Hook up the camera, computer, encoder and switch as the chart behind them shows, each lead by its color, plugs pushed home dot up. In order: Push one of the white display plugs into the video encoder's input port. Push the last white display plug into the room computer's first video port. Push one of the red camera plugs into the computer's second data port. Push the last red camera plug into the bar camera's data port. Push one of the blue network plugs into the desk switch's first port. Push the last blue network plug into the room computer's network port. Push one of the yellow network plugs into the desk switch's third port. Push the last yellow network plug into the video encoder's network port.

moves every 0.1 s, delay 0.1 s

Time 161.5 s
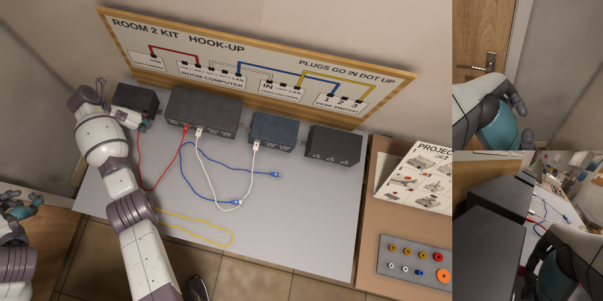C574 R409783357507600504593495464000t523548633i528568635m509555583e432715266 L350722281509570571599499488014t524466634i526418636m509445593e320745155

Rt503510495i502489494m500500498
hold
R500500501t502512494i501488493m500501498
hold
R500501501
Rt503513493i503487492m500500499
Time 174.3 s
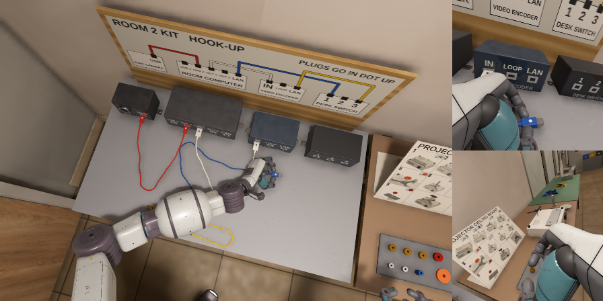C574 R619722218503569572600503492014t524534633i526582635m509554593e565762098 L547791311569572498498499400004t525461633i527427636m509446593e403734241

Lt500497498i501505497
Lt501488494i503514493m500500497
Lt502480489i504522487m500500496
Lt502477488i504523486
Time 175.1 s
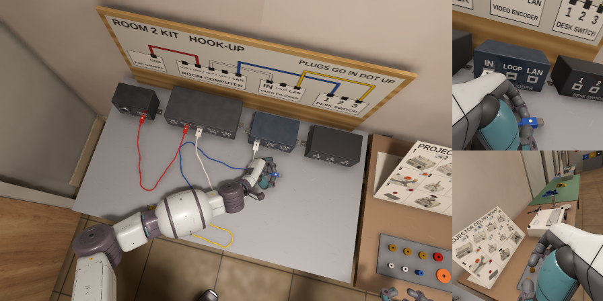C574 R619722218503569572600503492014t524534633i526582635m509554593e565762098 L547791311570572498498499400002t525459633i528428636m509445586e403734241

hold
L500501500m500500496
L500496500
L500489500500499500500m500500496
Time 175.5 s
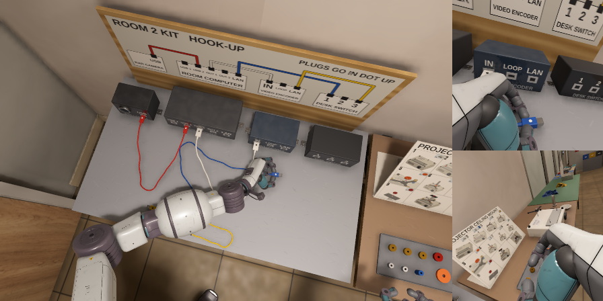C574 R619722218503569572600503492014t524534633i526582635m509554593e565762098 L547791311569572498498499400002t525459633i527428636m509445581e403734241

L502481500500497500500t503478488i505522486m500499497
L504478499500494501500t502481491i504519489m500499497
L508481498500489502500t501485493i503515492m500499497e514511495
L512484497500485502500t501488494i503513493
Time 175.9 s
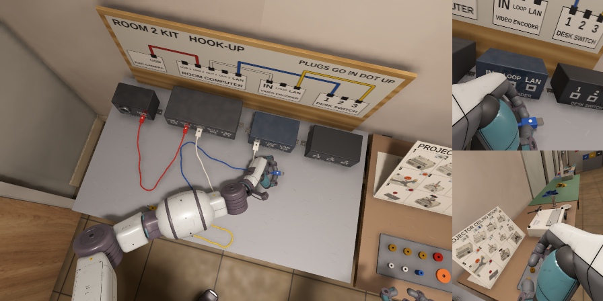C574 R619722218503569572600503492014t524534633i526582635m509554593e565762098 L548783311569572503504499400002t524459633i527428636m509444578e403734241

L515487497500482502500t502485493i503515491m500499500
L516487498500481502500t502483492i503518490m500500501
L516488498500481502500t503480490i504520488e543522487
L516488498500480503500t503478488i504522486m500501501e546519489
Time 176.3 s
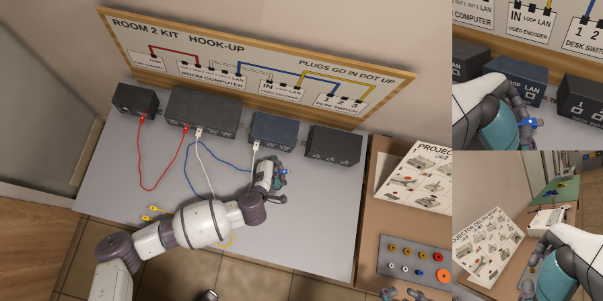C574 R620722218503569572600503492014t524534633i526582635m509554593e565762098 L554777311563575521532499405002t524459633i528429636m509444577e420745234

L516489498500480503500t503476487i504523484e550517490
L517491497500480503500e552514489
L518495498499480503500e554511490
L520498499499480502500e556508490
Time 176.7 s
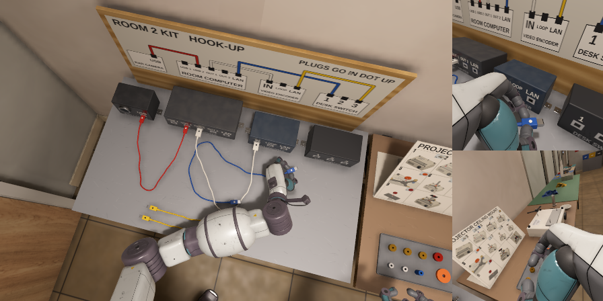C574 R620721218503569572600503492014t524534633i526582635m509554593e565762099 L560773311552577536558500418002t524459633i528429636m509444578e440751230

L520503498499480502500e557505490
L521504498499480503500e558502491
L521504498499480503500e558497492
L521505498499480502500
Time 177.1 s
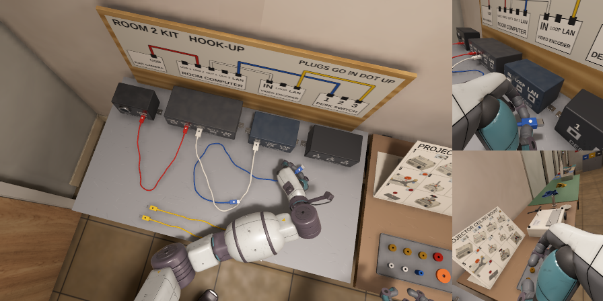C574 R619722218503569572600503492014t524534633i526582635m509554593e565763098 L568775310538579548578500438002t524459633i528429636m509444578e463752226

L521503499499480502500
L520505499498480502500
L521505499498480502500
L521504500498480501500
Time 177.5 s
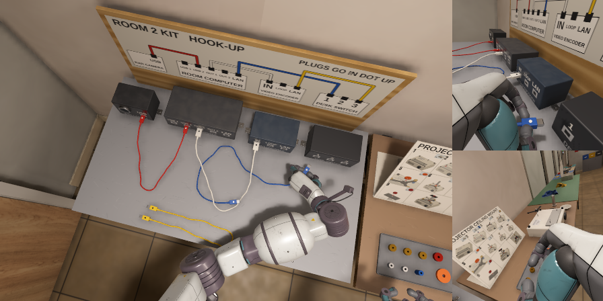C574 R619722218503569572600503492014t524534633i526582635m509554593e565762098 L575776310524581554591501459002t524459633i528429636m509444578e481749224

L520505502498482501500e551475501
L518508504498485501500e543471508
L513511509498489501500e532472514
L510511514499493501500e522474517
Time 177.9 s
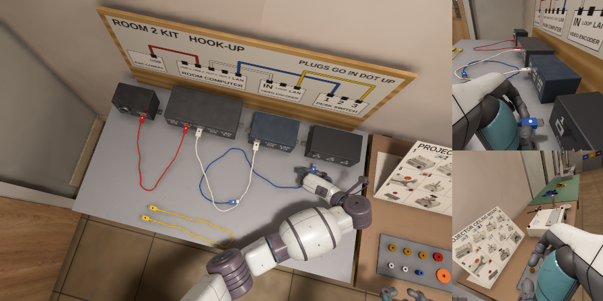C574 R620722218503569572600503492014t524534633i526582635m509554593e565762098 L583780312508582556599502484002t524459633i528429636m509444578e505736226

L506512515e512480517
L503509513e505485514
L501504508499500499500e501492508
Le500498503
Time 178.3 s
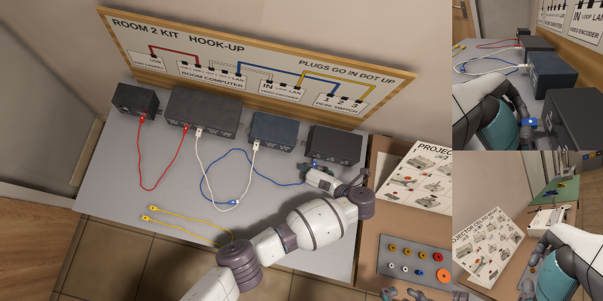C574 R620722218503569572600503492014t524534633i526582635m509554593e565762099 L584784317506583556599502487002t524459633i528429636m509444578e509729232

Lt504478488i504522485
Lt503481491i503519489m500499499
Lt503485493i503515491m500499498
Lt502489495i501512493
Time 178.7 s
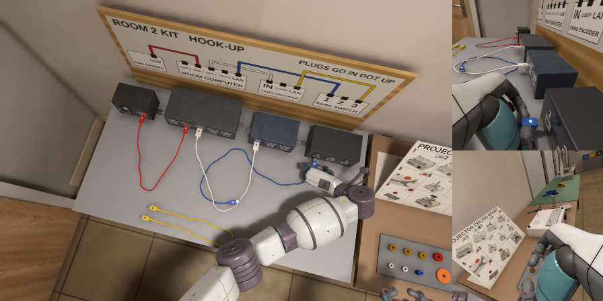C574 R620722218503569572600503492014t524534633i526582635m509554593e565763098 L584784317506583555599502487002t525459633i528429636m509444578e509729232

Li500512493m501500500
L500500500m500500501
hold
hold
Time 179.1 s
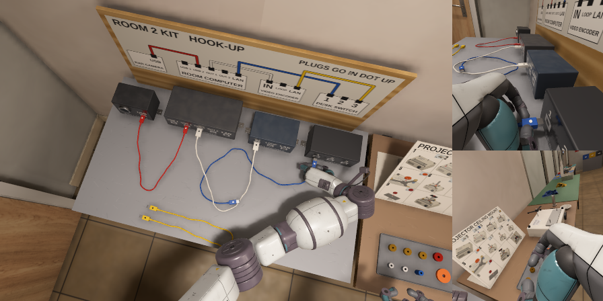C574 R619722218503569572600503492014t524534633i526582635m509554593e565763098 L584784317506583555599502486003t525459633i528429636m509443577e509729232

hold
hold
L501499500502502500500
L503497499503503501500
L502498500502503501500
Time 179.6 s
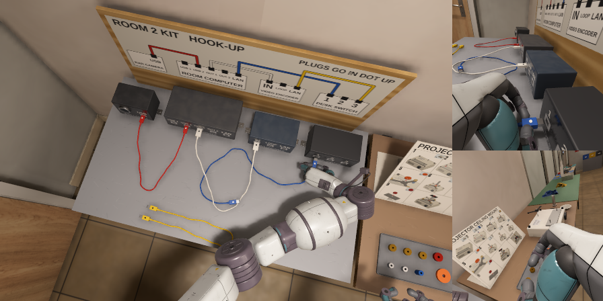C574 R619722218503569572600503492014t524534633i526582635m509554593e565763098 L585783317507582557599503484003t525459633i528429636m509443577e508730231

L502498502501501500500
hold
L501500501
hold
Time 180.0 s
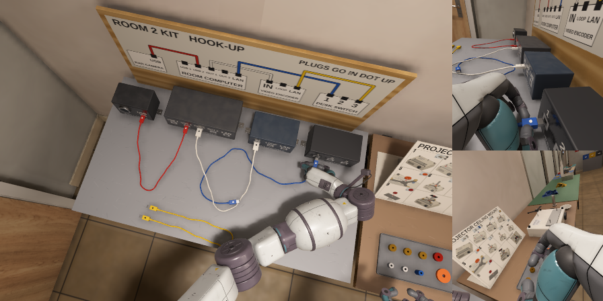C574 R620722218503569572600503492014t524534633i526582635m509554593e565763098 L585783317507581558599503483003t525459633i528429636m509443577e508730232

hold
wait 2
L500500500496497501500
L500499499492495503500e516482506
L501497499490494503500t503487494m500501501e519474510
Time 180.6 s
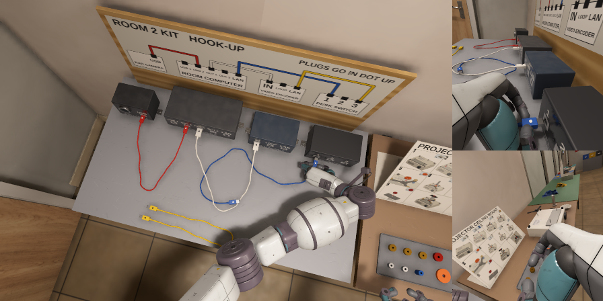C574 R619722218503569572600503492014t524534633i526582635m509554593e565763098 L585783317505583555599503486003t525459633i528429636m509443577e509729232

L501499499490494503500t503485493i502515492e518473511
L500500500493495502500t503482492i503517490
L500500501497498501500t503480490i503519488
Li504518489e500497504
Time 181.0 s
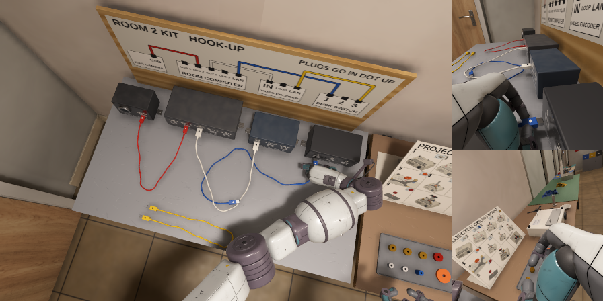C574 R620722218503569572600503492014t524534633i526582635m509554593e565762098 L585783317498589545600506493002t525459633i527429636m509444578e516719235

L500499501t502484492i503515491m500499499
Lt502488495i502511494
hold
L500500501501501500500
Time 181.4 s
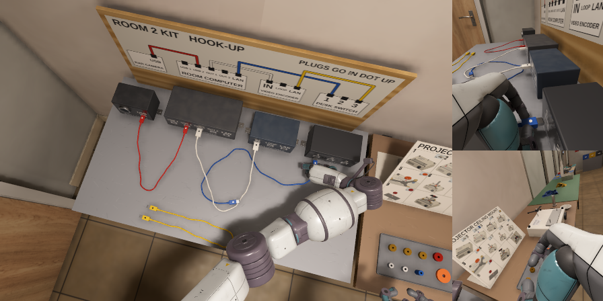C574 R619722218503569572600503492014t524534633i526582635m509554593e565762098 L585783317498589545600506492003t525459633i527429636m509443577e516718236

L500500501505506499500
L500500502508511498500
L500501502506509498500t502487494i502513493m500501501
L501499504t502485493i502515491
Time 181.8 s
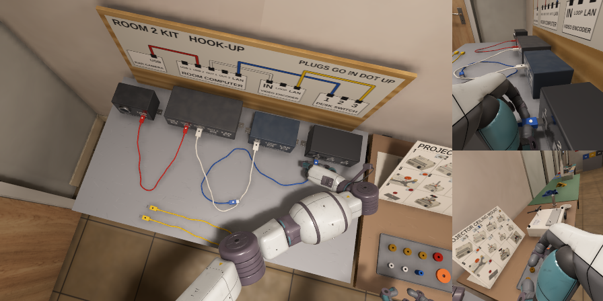C574 R619722218503569572600503492014t524534633i526582635m509554593e565763098 L585783318505585552598505482003t525459633i528429636m509444577e508725237

L503500504
L502501505t502487495i501513493
Lt503485493i503515491
Lt504483492i504517490
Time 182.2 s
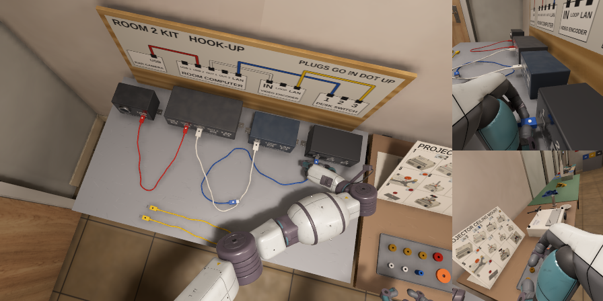C574 R620722217503569572600503492014t524534633i526582635m509554593e565762098 L586782319506585553598505482002t524459633i527428636m509444578e509725237

Lt505480490i504519488
Lt505478489i505521487
Lt506476487i506523484
L500501501500499500500
L499502500500498500500
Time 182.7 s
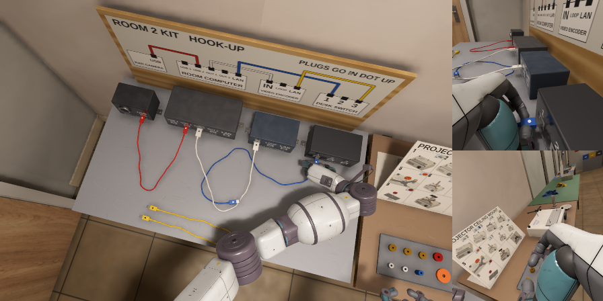C574 R619722218503569572600503492014t524534633i526582635m509554593e565762098 L586782319506585553598505481002t523459633i527428636m509444578e509725237

L499502500499495501500i505523485
L499502499499493502500
L501500498500495502500t504478489i505521487
L499501499500497501500
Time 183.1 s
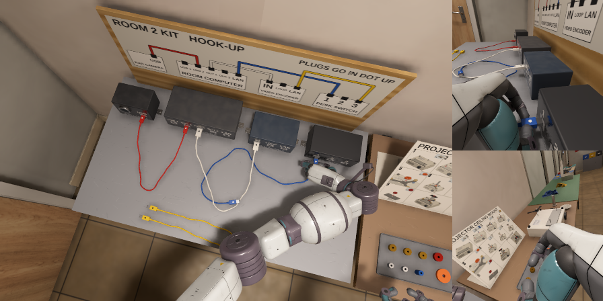C574 R620722218503569572600503492014t524534633i526582635m509554593e565762098 L586783319501585553599506488002t525459633i527429636m509444578e514721236

Lt503482491i504517489m500499499
Lt503486493i503514492m500499498
Lt502489495i502512494
L501501499499501500500m500501500
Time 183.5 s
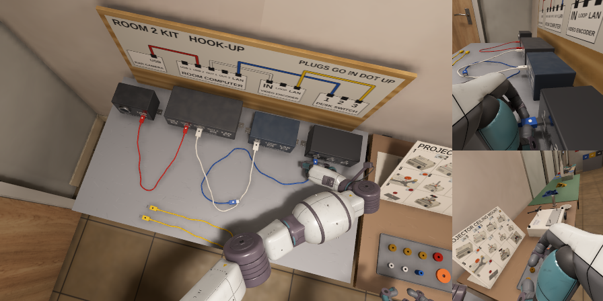C574 R619722218503569572600503492014t524534633i526582635m509554593e565762098 L585783319500585553599506490003t525459633i527429636m509443577e514721236

L501500498499502500500
L500499498498503499500
L499499498497503499500
L499499499497503499500
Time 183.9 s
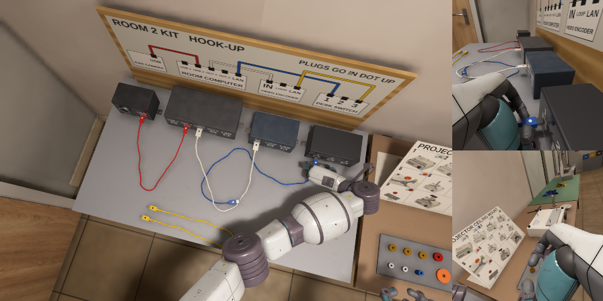C574 R620722218503569572600503492014t524534633i526582635m509554593e565762098 L586783318502586551599505486002t525459633i527429636m509444577e511723236

hold
hold
hold
hold
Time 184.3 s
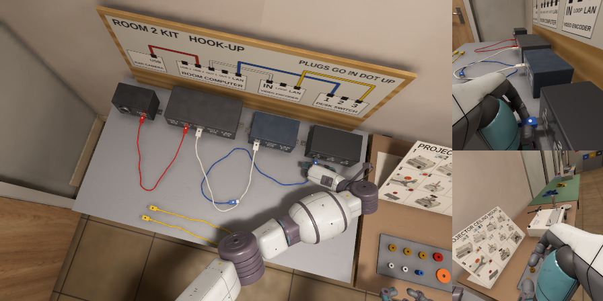C574 R619722218503569572600503492014t524534633i526582635m509554593e565762098 L585783317504587549599504484002t525459633i527429636m509444577e510724237

hold
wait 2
L500499501
hold
L500500500
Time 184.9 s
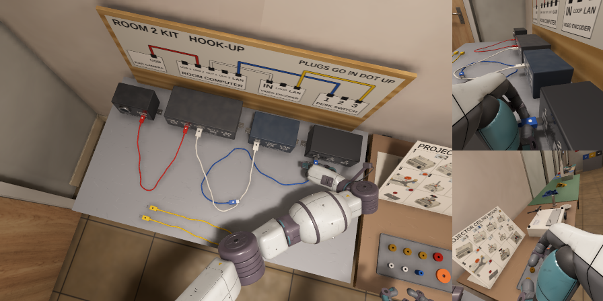C574 R620722218503569572600503492014t524534633i526582635m509554593e565762098 L586783318504587549599504484002t525459633i527429636m509444577e510724237

hold
hold
L500499500501500501500
L500500501501501501500
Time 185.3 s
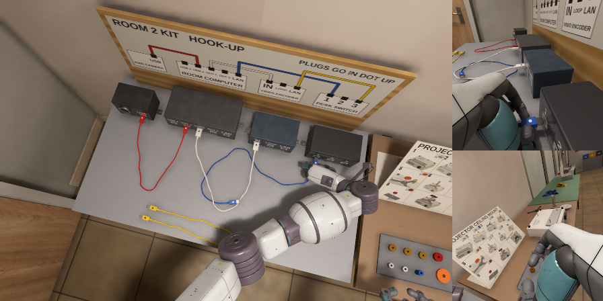C574 R619722218503569572600503492014t524534633i526582635m509554593e565762098 L585783318504587549599505484002t525459633i527429636m509444577e510724237

L501500502
L501500504
L502499505
L501500504
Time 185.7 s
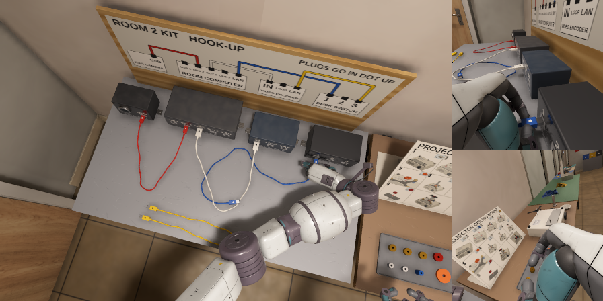C574 R619722218503569572600503492014t524534633i526582635m509554593e565762098 L586783319504587550598505483002t525459633i527429636m509444577e511723237

hold
L500500502t502486494i503514492m500500501
Lt502484492i503516490
Lt502481491i504518489
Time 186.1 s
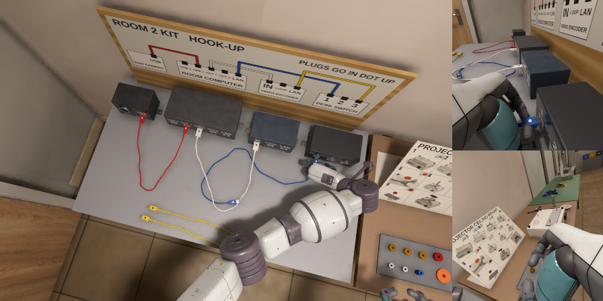C574 R619722218503569572600503492014t524534633i526582635m509554593e565762098 L586783319504587550598505483002t525459633i529429636m509444578e511722237

Lt502480490i502521487
Lt503478488i500523485
Lt504478489i503522486
Lt504478488i504523485
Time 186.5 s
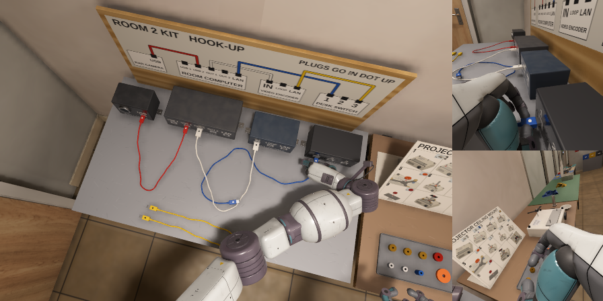C574 R619722218503569572600503492014t524534633i526582635m509554593e565762098 L586783320504587550598505483002t524459633i528428636m509444578e511722237

Lt504478489i504522486
Lt503482491i503519488m500499499
Lt503486493i503515491m500499498
Lt502489495i502512493
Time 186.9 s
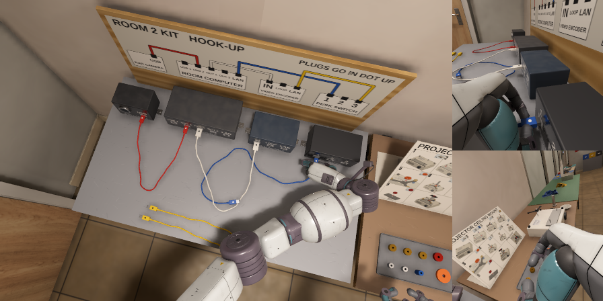C574 R620722218503569572600503492014t524534633i526582635m509554593e565762098 L586783320504587550598505483002t525459633i528428636m509444577e512722237

Lm501500500
Lm500500501
hold
L501500501m500500501
L501500503
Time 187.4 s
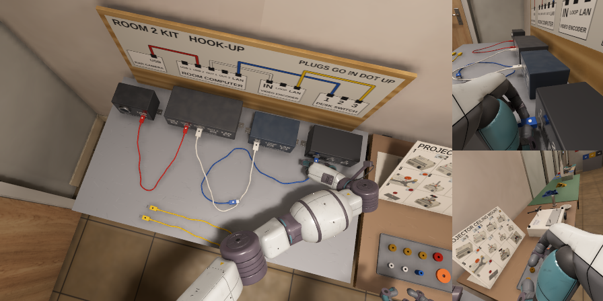C574 R619722218503569572600503492014t524534633i526582635m509554593e565762098 L586783320504587550598505483003t525459633i527429636m509443577e512722237

L501500505t503487495i503513493
L502500506t503485493i503515491
L502501507t503483492i503517490
L502500508t504481490i504520488
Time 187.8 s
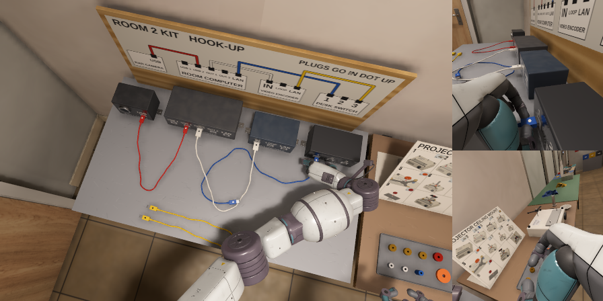C574 R619722218503569572600503492014t524534633i526582635m509554593e565762098 L586783321504587550598506483003t525459633i527428636m509444578e513721237

L502500509t504479489i504522486
L503500509500500500500t504477488i500524484
L502501508t506477488i504524484
hold
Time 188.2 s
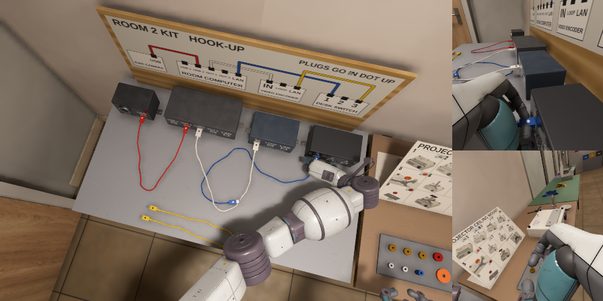C574 R619721218503569572600503492014t524534633i526582635m509554593e565762098 L587783322503587550599505484002t524459633i527428636m509444578e514719237

Lt504477487
L502501505
hold
hold
L501501503
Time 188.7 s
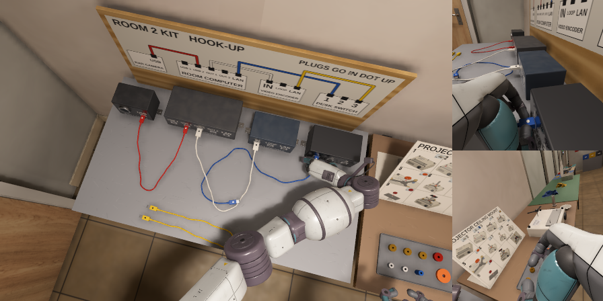C574 R619722217503569572600503492014t524534633i526582635m509554593e565762098 L587783322503587550599505484002t523459633i527428636m509444578e515719237

L500501501
L500501499
L500501498
L500501497
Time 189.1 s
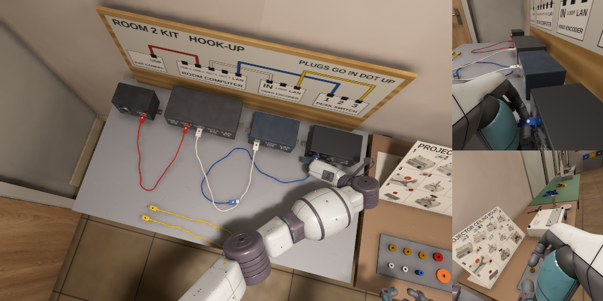C574 R619722218503569572600503492014t524534633i526582635m509554593e565762098 L587783322504586550599505484002t524459633i527428636m509444578e514720237

hold
hold
hold
hold
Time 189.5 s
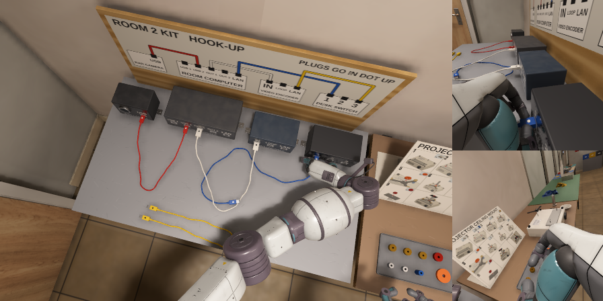C574 R619722218503569572600503492014t524534633i526582635m509554593e565762098 L587783322503587550598505484002t525459633i527428636m509444578e514720237

L500500500
hold
hold
hold
L500500500
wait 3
Lt502483492i504517490
Lt500495498i501506498
Lt500501500i500499500
hold
Lt501501500
Lt500501500i500499500
Lt500504500i499497500
Lt500505500i499493499m500501505
Lm500502509
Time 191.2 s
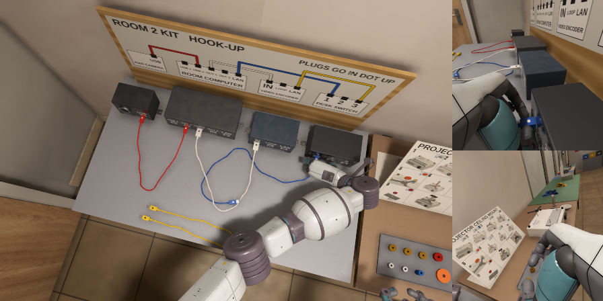C574 R619722218503569572600503492014t524534633i526582635m509554593e565762098 L587783322503587550598506484008t524463633i526425637m509444578e514720237

Lt500501500i500497499m499501510
L500499499t500498500m499501509
L499493496t500497500i500501500m499500506
L495487493500501500500t500501500i500497500m500500504
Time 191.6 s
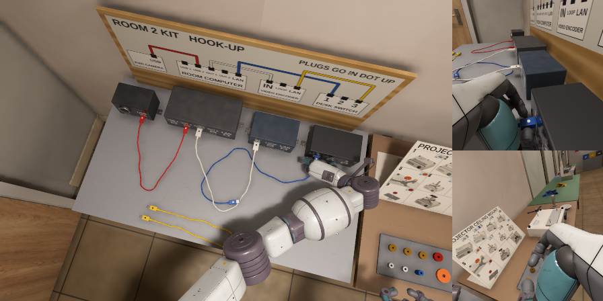C574 R620722218503569572600503492014t524534633i526582635m509554593e565762098 L587782322503587550598506484011t524464633i526420635m508446590e513720237

L487482490501503500500
L478481486501507499500
L469483484502510499500
L462487483503513499500e432532509
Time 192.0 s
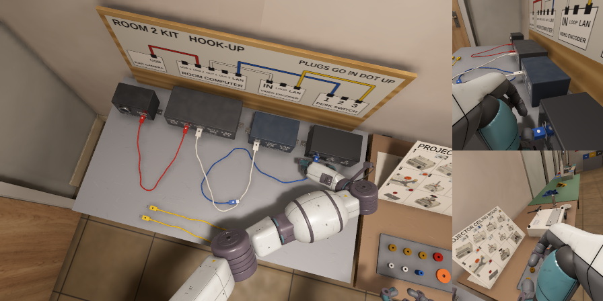C574 R620722218503569572600504492014t524534633i526582635m509554593e565762098 L582776318507586550598505479013t524465633i526418636m509446592e502728239

L456489481503515498500e423528510
L451489480502517498500e417523509
L448488479502518498500e414516507
L448488479503518498500e414508505
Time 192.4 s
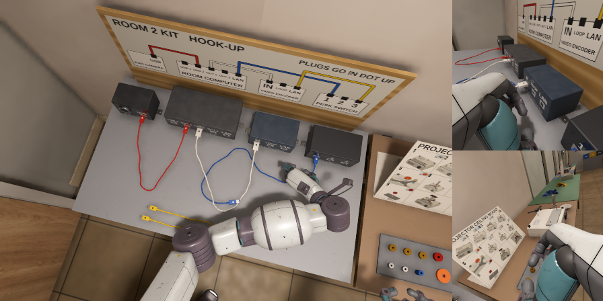C574 R620722218503569572600504492014t524534633i526582635m509554593e565763098 L562769309522584550590503456013t524465633i526417636m509445592e461742243

L448490479503518498500e414501503
L448492479502518498500e413494502
L448498479501518497500e411488499
L449502479501519497500e410480497
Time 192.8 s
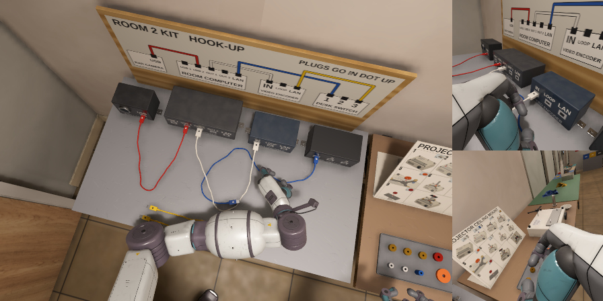C574 R619722218503569572600503492014t524534633i526582635m509554593e565762098 L544765301535581547578503437013t524465633i526417636m509445592e434741244

L449508479502519496500e410471496
L449511479501518496500e411461495
L448513479501518496500e415451496
L449511480501519496500
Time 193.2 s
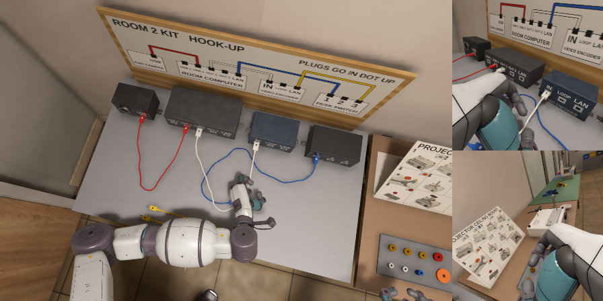C574 R619722218503569572600504492014t524534633i526582635m509554593e565762098 L523768292551578538559501419013t524465633i526417636m509445592e397730242

L450514480500519497500
L452511482500518496500
L458512484499516496500
L467509487499513497500
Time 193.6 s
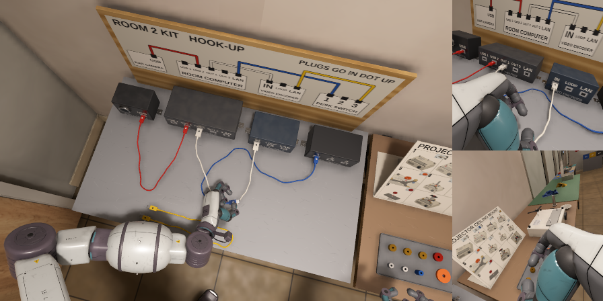C574 R619722218503569572600503492014t524534633i526582635m509554593e565763098 L503773283563574524536500407014t524465633i526417636m509445592e368704240

L480506492499508499500
L492503497
hold
hold
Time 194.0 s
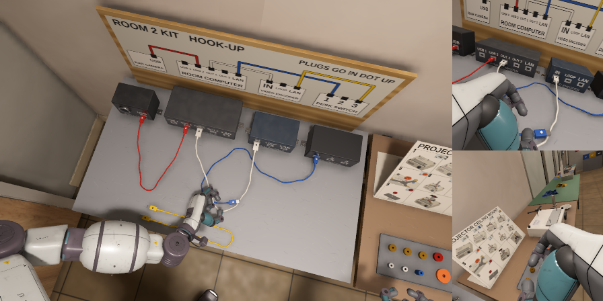C574 R620722218503569572600503492014t524534633i526582635m509554593e565763098 L493775279567573515524499403014t524465633i526417636m509445592e360689241

L503506503t500499500i500501500e504507500
L507513507501499500500i500502499e507517498
L511520510501499499500t500496498i500504498m500500498e510526495
L513524511501499499500t500499500i500501500m500500501e511530493
